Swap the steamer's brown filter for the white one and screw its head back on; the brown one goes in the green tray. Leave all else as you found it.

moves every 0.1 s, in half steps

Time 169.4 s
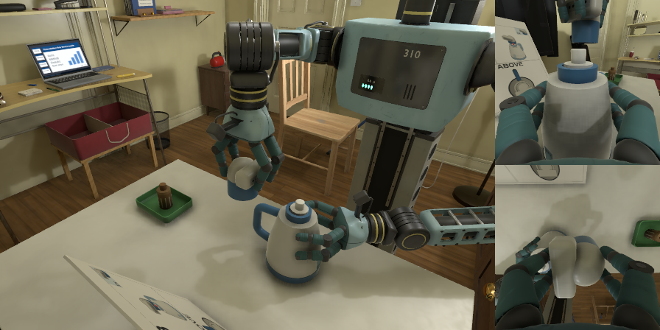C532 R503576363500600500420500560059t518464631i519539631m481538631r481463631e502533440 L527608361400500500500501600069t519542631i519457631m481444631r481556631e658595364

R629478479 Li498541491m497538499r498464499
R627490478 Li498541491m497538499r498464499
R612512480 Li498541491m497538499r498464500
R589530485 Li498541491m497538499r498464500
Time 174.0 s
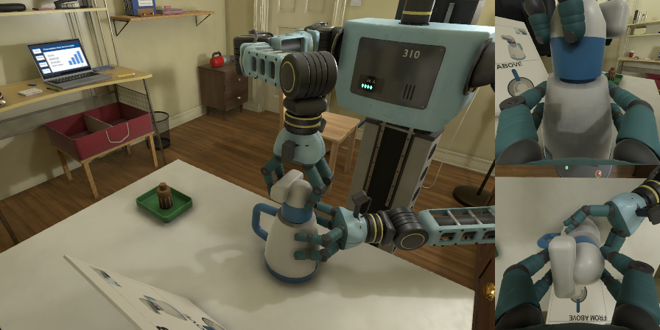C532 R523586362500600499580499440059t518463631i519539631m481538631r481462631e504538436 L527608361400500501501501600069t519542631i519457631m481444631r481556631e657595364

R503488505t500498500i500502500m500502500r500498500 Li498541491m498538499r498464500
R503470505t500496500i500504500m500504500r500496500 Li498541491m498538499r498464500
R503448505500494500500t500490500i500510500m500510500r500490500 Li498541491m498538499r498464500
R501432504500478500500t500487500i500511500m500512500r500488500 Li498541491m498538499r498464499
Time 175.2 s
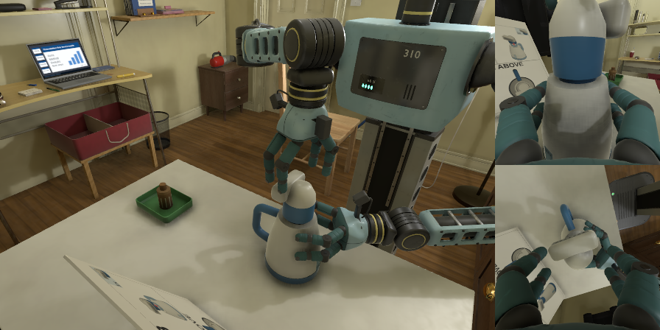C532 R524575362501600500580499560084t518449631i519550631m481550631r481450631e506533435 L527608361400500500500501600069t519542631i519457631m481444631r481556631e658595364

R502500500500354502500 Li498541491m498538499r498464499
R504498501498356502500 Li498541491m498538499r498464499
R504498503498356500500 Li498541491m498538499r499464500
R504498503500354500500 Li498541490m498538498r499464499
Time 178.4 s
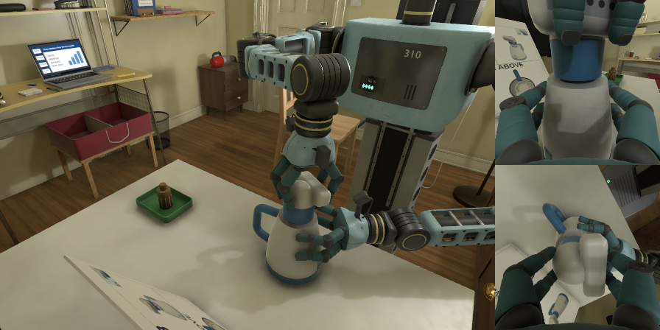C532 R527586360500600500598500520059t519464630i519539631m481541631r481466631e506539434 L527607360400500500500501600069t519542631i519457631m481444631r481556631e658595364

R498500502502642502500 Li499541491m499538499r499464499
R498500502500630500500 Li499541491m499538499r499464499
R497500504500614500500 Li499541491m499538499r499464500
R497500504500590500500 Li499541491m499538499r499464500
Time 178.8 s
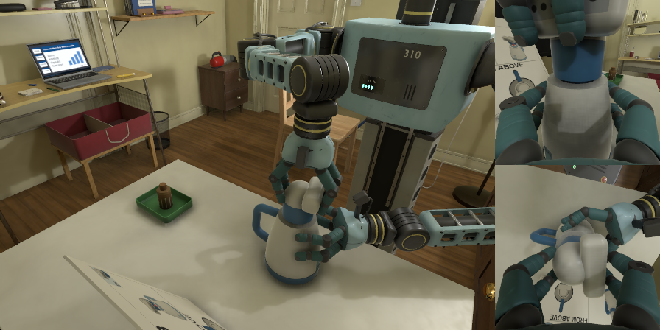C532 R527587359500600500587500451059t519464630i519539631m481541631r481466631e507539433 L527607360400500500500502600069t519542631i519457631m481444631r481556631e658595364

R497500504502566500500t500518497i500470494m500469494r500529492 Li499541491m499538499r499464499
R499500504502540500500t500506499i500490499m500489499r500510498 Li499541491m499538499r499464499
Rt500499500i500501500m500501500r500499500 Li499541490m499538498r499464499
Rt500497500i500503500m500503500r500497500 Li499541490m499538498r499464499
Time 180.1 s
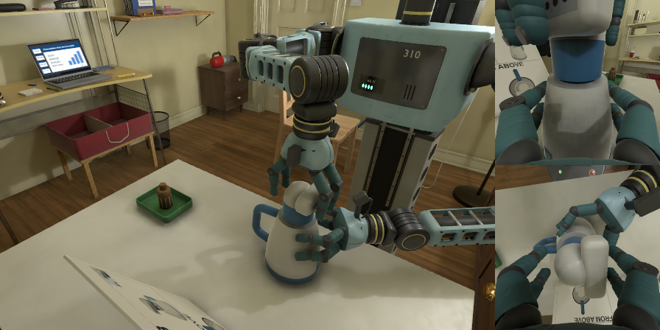C532 R527587360500600501574501432084t519450631i519550631m481551631r481449631e507539433 L527608360400500500500501600069t519542631i519457631m481444631r481556631e658595364

R502480502 Li499541490m499539498r499464499
R500460502500498500500 Li499541490m499539498r499464499
R500442502500484500500 Li499541491m499539499r499464499
R501436504500464500500
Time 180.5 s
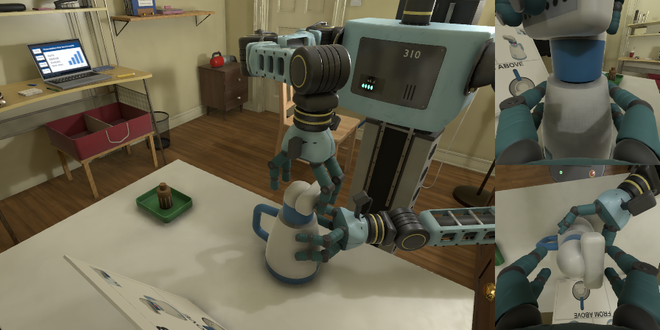C532 R527582359500600501575501434084t519450631i519550631m481550631r481450631e508537433 L527608360400500500500501600069t519542631i519457631m481444631r481556631e658595364

R502450502500428500500
R499472504500394500500
R500488502500370500500
R499496504500358500500
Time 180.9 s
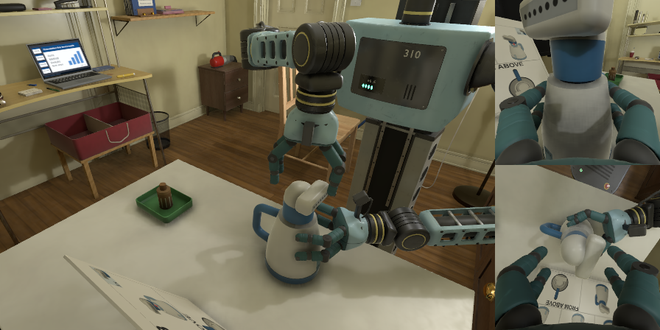C532 R527576360500600501597501477084t519450631i519550631m481550631r481450631e508533432 L527608360400500500500501600069t519542631i519457631m481444631r481556631e658595364

R499498504500354500500
R499500504500354500500
R502500502500354500500
R502500502500354498500
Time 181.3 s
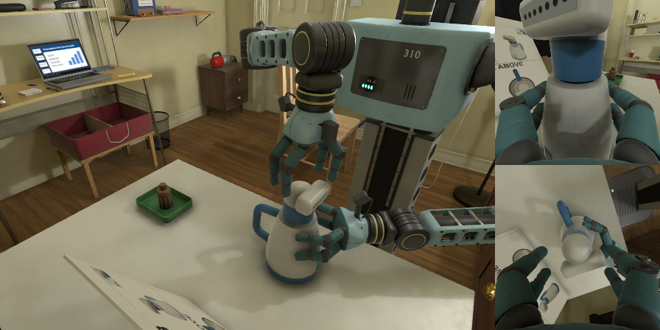C532 R526576360499600501584500555084t519450631i519550631m481550631r481450631e508533433 L527608360400500500500501600069t519542631i519457631m481444631r481556631e658595364

R502498502500354498500
R500498502500354500500
R499498504500352500500
R499500504498352500500
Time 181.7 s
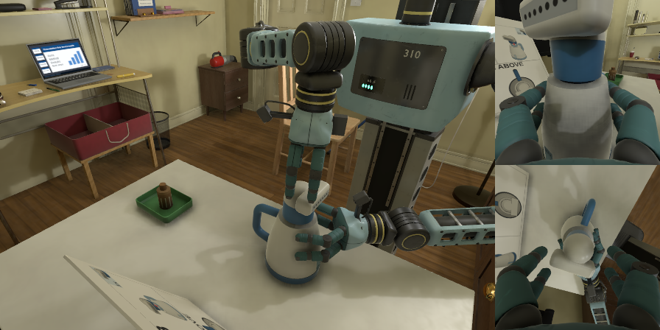C532 R527576360499600500517500599084t519450631i519550631m481550631r481450631e508533433 L527608360400500500500501600069t519542631i519457631m481444631r481556631e658595364

R501500504500352498500
R502504502500358498500t500506500i500496500m500495500r500505500
R502524502500384500500
R500546502500416500500t500506500i500496500m500495500r500505500
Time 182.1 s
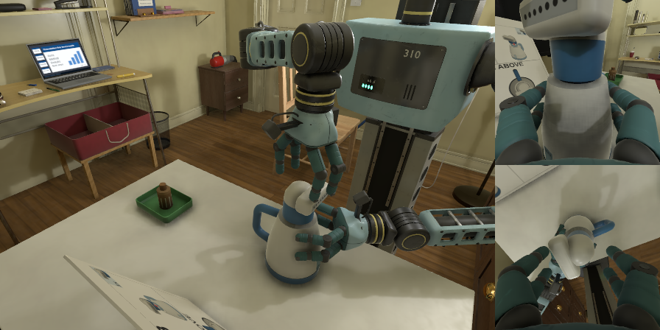C532 R527577360500600500443500582078t519454631i519548631m481548631r481452631e508534433 L527608360400500500500501600069t519542631i519457631m481444631r481556631e658595364

R500560502500450500500t500506500i500496500m500495500r500505500
R499562504t500501501i500495500m500495500r500505500
R499544504m500495500r500505500
R497524504i500495500m500495500r500505500
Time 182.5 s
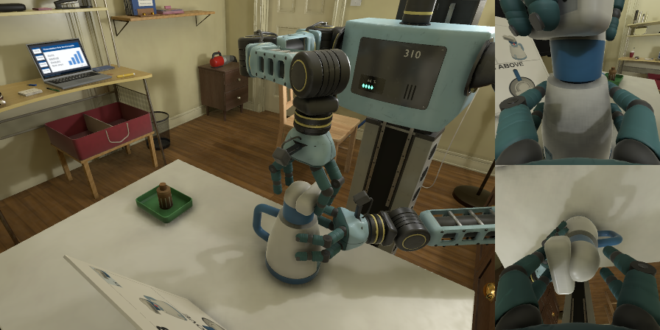C532 R527586360500600501426500567072t519455631i519543631m481542631r481457631e507538433 L527608360400500500500501600069t519542631i519457631m481444631r481556631e658595364

Ri500495500m500495500r500501500
Rt500499500i500495500m500495500
Ri500495500m500495500
R499500504i500495500m500495500
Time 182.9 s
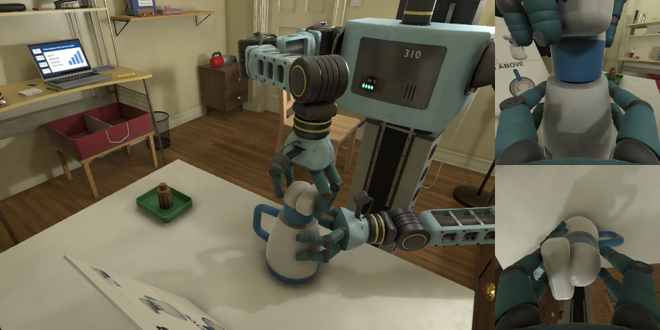C532 R527587360500600500426500568068t519454631i519538631m481537631r481457631e507538433 L527608360400500500500501600069t519542631i519457631m481444631r481556631e658595364

R499500504500508500500i500495500m500495500r500501500
R500500502500520500500t500499500i500495500m500495500
R498500502500542500500t499500500i500499500m500498500r500502500
R498500500500566500500t500511500i500485497m500485497r500517499
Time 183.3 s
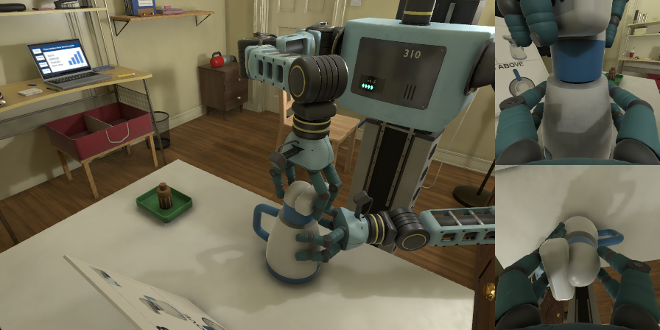C532 R526587360500600501433500574066t519453631i519535631m481535631r481456631e507539433 L527608360400500500500501600069t519542631i519457631m481444631r481556631e658595364

R498500500500592500500t500522498i500471492m500471492r500532495
R496500499500616500500t500528496i500462487m500462486r500541490
R494500501500632500500i500463487
R493500503500640502500
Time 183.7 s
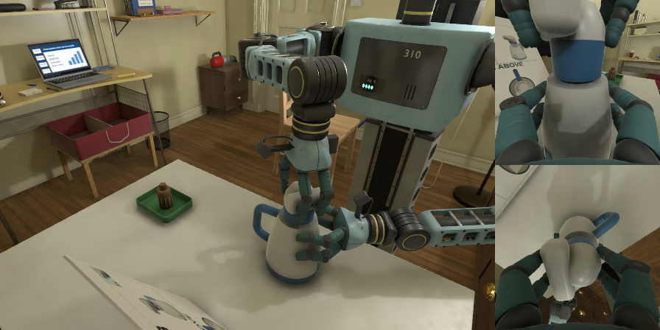C532 R526587359501600501484499599061t518456631i519533631m481533631r481460631e507539433 L527608360400500500500501600069t519542631i519457631m481444631r481556631e658595364

R493500505500644502500
R493500507500644502500
R493500507498646500500
R495500509498646500500e495512505
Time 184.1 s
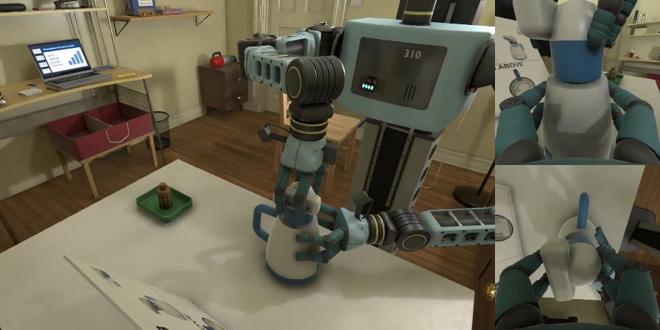C532 R525587359500600500560500580061t518456631i519533631m481533631r481460631e507539434 L527608360400500500500501600069t519542631i519457631m481444631r481556631e658595364

R494500511500646500500
R496500512500644500500
R498500512500644500500
R498500512500644502500
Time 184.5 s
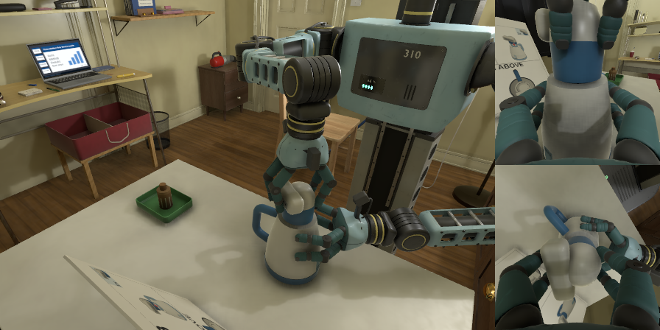C532 R525587360501600499599499512061t518456631i519533631m481533631r481460631e506541435 L527608360400500500500501600069t519542631i519457631m481444631r481556631e657595364

R500500512502638502500
R500500512502624500500
R502500510502602500500
R502500510500578500500
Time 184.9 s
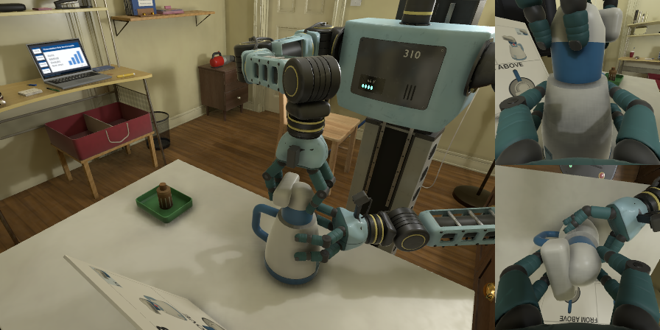C532 R525587361500600499583499444061t518456631i519534631m481533631r481460631e505541435 L527608360400500500500501600069t519542631i519457631m481444631r481556631e657595364

R502500510502552500500t500513500i500480496m500480496r500520498
R503498509502528500500t500499500i500499500m500499500r500499500
R501488508t500498500i500502500m500502500r500498500
R501470506t500496500i500504500m500503500r500496500
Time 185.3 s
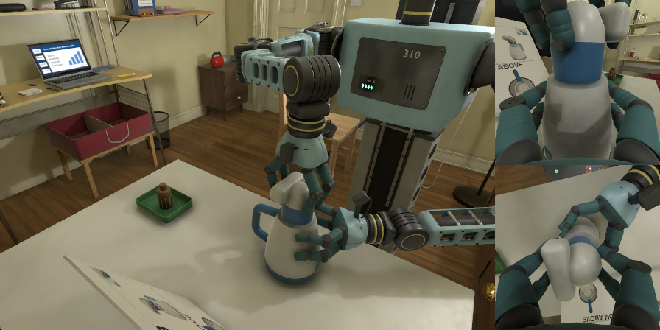C532 R525587361500600500568500426065t518455631i519536631m481536631r481459631e505541435 L527608360400500500500501600069t519542631i519457631m481444631r481556631e657596364

R501448506500492500500t500490500i500515500m500515500r500490500
R501432504500476500500t500492500i500517499m500516499r500492500
R501440504500448500500t500498500i500512500m500513500
R502460502500416500500i500504500m500505500
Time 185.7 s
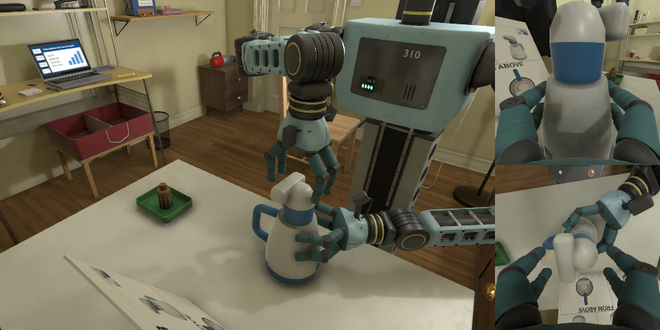C532 R525578362500600500575500434087t518447631i519550631m481550631r481451631e506537435 L527608360400500500500501600069t519542631i519457631m481444631r481556631e658596364

R502480502500390500500
R500492502500376500500m500498500
R502498502500372500500
R502500502500370500500m500499500
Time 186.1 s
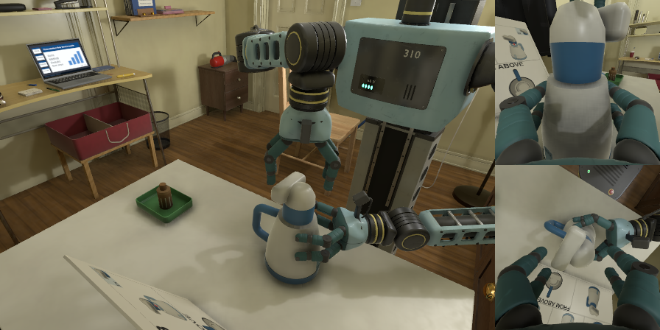C532 R525576362500600500600500492085t518449631i519550631m481550631r481450631e506536435 L527608360400500500500501600069t519542631i519457631m481444631r481556631e658595364

R502500502500370500500
R500500502500368500500
R500498502500368500500
R500498502498368500500
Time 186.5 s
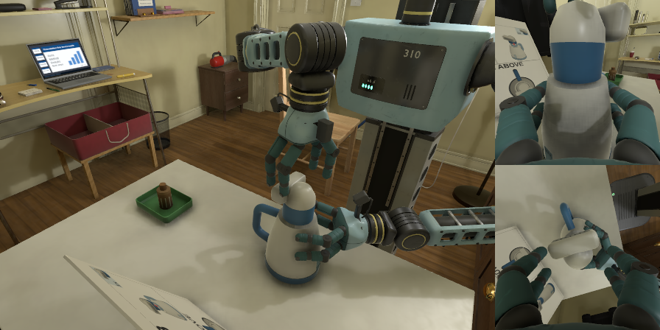C532 R525576362500600500580499561084t518449631i519550631m481550631r481450631e506535434 L527608360400500500500501600069t519542631i519457631m481444631r481556631e658595364

R502498502498370500500
R502500502498370500500
R502500502500368500500
R500500502500368500500
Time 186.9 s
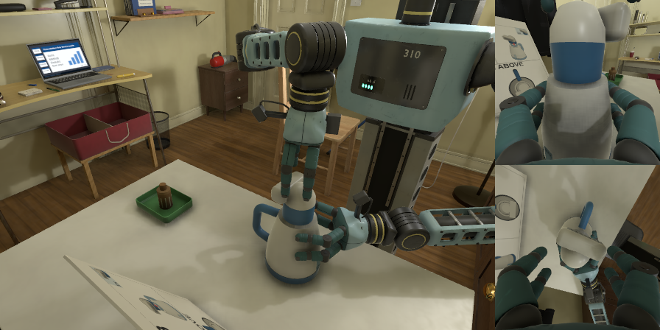C532 R525576361501600500519500598084t518449631i519550631m481550631r481450631e506535434 L527608360400500500500501600069t519542631i519457631m481444631r481556631e658595364

R500500502500368500500
R500500502500370500500
R502512502500382500500t500505500i500496500m500495500r500505500
R502534502498406502500
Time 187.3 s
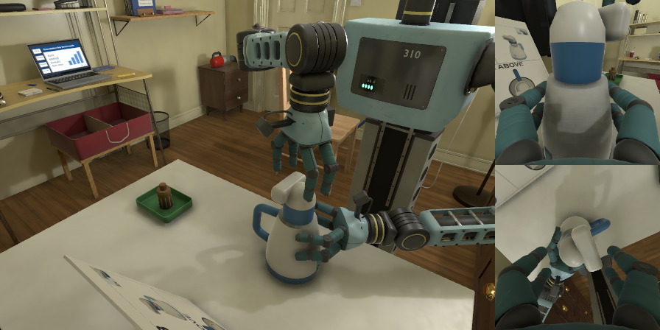C532 R525576361500600501449499586083t518450631i519550631m481550631r481451631e506535434 L527608360400500500500501600069t519542631i519457631m481444631r481556631e658595364

R500554502498438502500t500505500i500496500
R500562502498466500500t500505500i500496500m500495500r500505500
R500552502t500505500i500496500m500495500r500505500
R499534504t500505500i500496500m500495500r500505500
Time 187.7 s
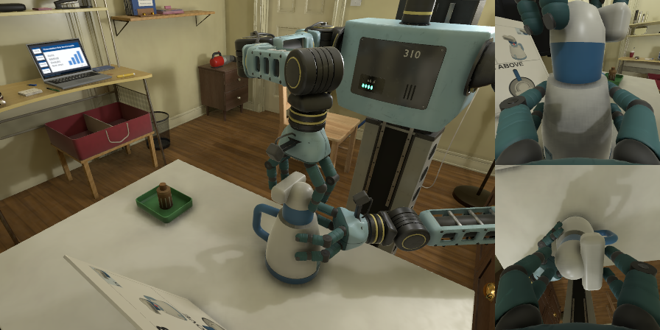C532 R525585361500600500428500569072t518457631i519545631m481544631r481457631e505539435 L527608360400500500500501600069t519542631i519457631m481444631r481556631e658595364

Rt500505500i500495500m500495500r500505500
Rt500505500m500501500r500505500
Rt500505500i500495500m500501500r500505500
Rt501500500i500495500r500505500
